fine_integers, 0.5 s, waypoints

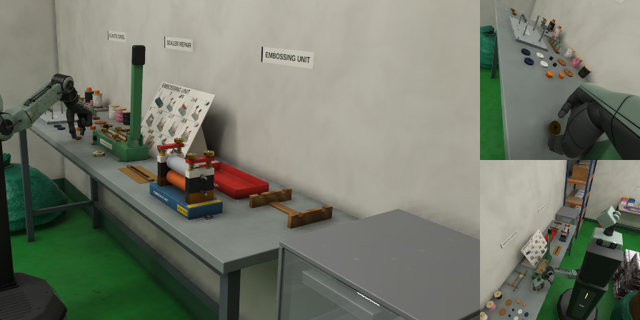R -223 461 30, 0 0 -100, -65 76 0, 25, tips 19 25 148, 20 87 150, 8 52 90, -13 49 79. Base. Camera 1986 -219 534, -79 55 -26, 57 82 3
-22299,46129,2980,-10821,29477,13,2542,1931,2514,14834,1999,8727,14971,801,5205,8962,-1301,4866,7920,0,0,0

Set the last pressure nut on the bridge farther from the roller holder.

-22327,46030,1878,-10725,29524,-2,2082,1931,3014,14834,2000,8314,14965,797,5205,8972,-1300,4881,7896,16,0,-2
